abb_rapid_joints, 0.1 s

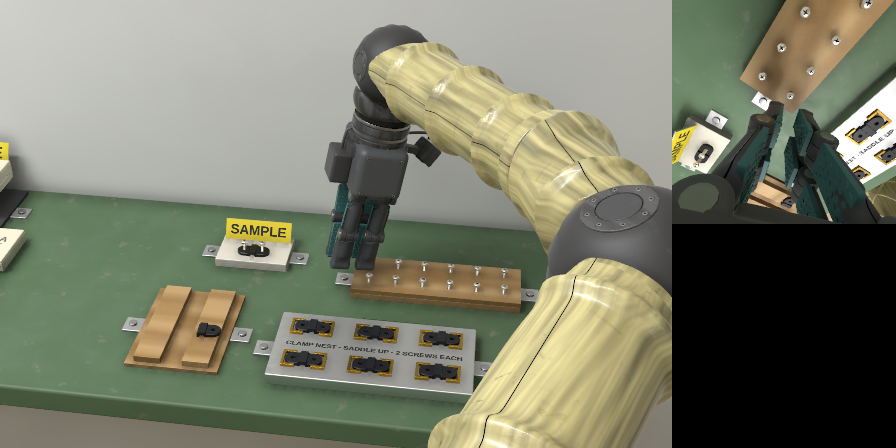R joints 103 14 70 62 -60 -81 -83, 909 29 864, -12 15 -98, -81 -58 1, 14. Torso joints 495. Camera -5 -358 1533, 77 34 -54, 41 -91 0
MoveAbsJ [103.2,14.2,70.1,62.3,-59.6,-80.7,-82.7], vmax, fine, tool0;
g_MoveTo 14.2;
Set_torso [495.1];

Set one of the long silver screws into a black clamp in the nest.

MoveAbsJ [103.1,13.8,69.7,61.9,-60.3,-80.5,-83.9], vmax, fine, tool0;
